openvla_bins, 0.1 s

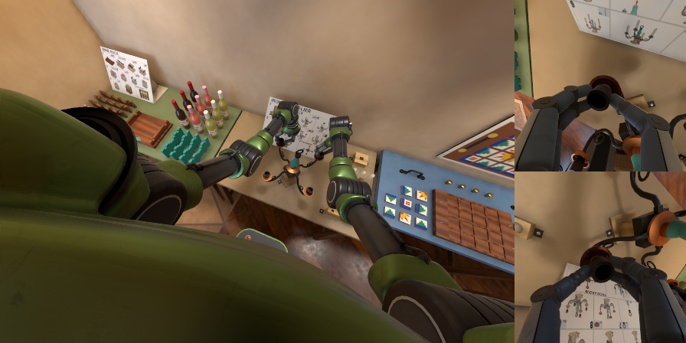R 352 -100 945, -28 45 85, -94 3 -33, 22, tips 0 -20 144, 12 19 146, -12 18 146. L 140 -177 979, -28 35 89, 94 30 18, 22, tips 0 20 144, 12 -20 146, -12 -18 146. Base. Camera 1827, 0 -42 -91

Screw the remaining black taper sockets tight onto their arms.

128 128 128 128 143 161 14 128 128 128 128 128 128 128 128 128 127 128 127 129 143 161 14 128 128 128 128 128 128 128 128 128 128 128 128
